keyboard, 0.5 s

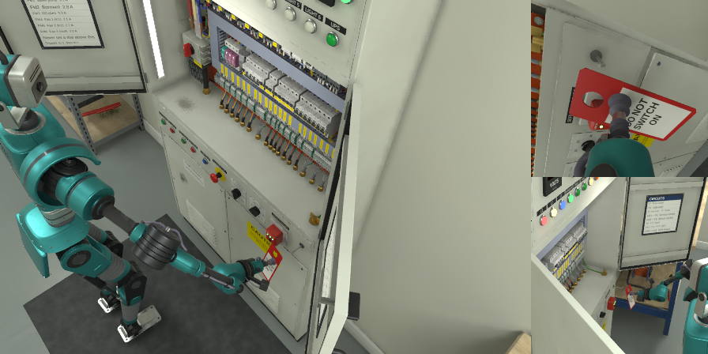R 52 1238 673, 80 35 49, 6 76 -65, 0. Camera 2087, 2 77 64, 100 -2 0

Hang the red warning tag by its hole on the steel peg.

> d14 f4 s2 q1
